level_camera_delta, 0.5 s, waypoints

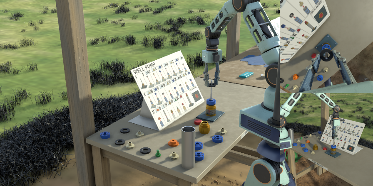R 374 647 1864, 1 100 0, 93 -1 37, 50. Base. Camera 1656, -2 35 94, 100 4 0

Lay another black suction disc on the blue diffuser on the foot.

R500582500500500500491 B500500500
